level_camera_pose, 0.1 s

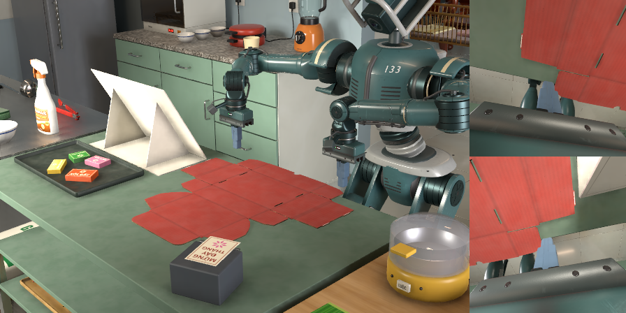R -16 720 1998, 0 100 1, -67 0 74, 0. L 273 723 1677, 0 100 0, -67 0 74, 0. Base. Camera 777, -1 36 93, 100 3 0
R496680749500600501433500574000 L568681669500600500433500574000 B500500500

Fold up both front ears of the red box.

R496684749 L568685669500600500433500574000
